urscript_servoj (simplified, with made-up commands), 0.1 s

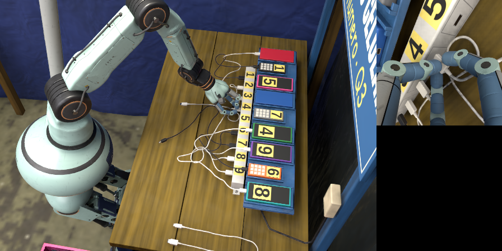R joints -20 36 116 59 -35 155, 545 87 31, 66 -25 -71, -67 24 -71, 8, tips 0 -5 140, 15 4 144, -15 5 144. Torso joints 243. Base. Camera 223 -912 1232, 8 61 -78, 99 -15 -1
servoj([-0.3413, 0.6326, 2.0316, 1.0216, -0.6096, 2.6978])
rq_move(240)
set_thumb([0.000, -0.005, 0.140])
set_index([0.015, 0.004, 0.144])
set_middle([-0.015, 0.005, 0.144])
set_torso([0.243])
set_base([0.000, 0.000, 0.0000])

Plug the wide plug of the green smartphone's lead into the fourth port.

servoj([-0.3489, 0.5936, 2.0605, 1.0315, -0.6065, 2.6711])
rq_move(233)
set_thumb([0.000, -0.009, 0.141])
set_index([0.018, 0.006, 0.144])
set_middle([-0.017, 0.007, 0.144])
set_base([0.000, 0.000, 0.0004])
